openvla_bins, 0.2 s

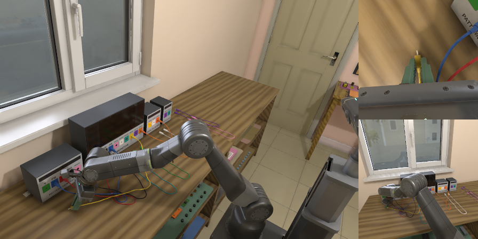R -403 333 969, -47 83 29, -45 -51 74, 10. Base. Camera 851, 11 -85 -52

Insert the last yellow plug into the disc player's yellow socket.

144 101 120 127 133 130 1 128 128 128
